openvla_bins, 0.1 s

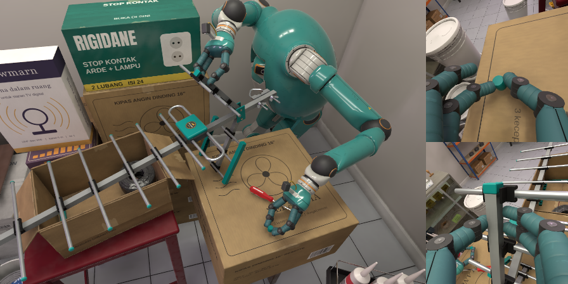R -18 -168 769, -34 91 -24, -78 -13 61, 13, tips 0 -16 145, 12 14 147, -12 13 147. L 177 251 842, -65 76 3, -37 -36 86, 19, tips 0 16 147, 12 -33 147, -12 -8 143. Camera 865, 0 -68 -73

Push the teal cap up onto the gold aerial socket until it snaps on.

128 128 128 128 128 128 0 128 131 126 128 125 127 128 125 127 128 122 128 135 132 129 9 128 128 128 128 128 128 128 128 128
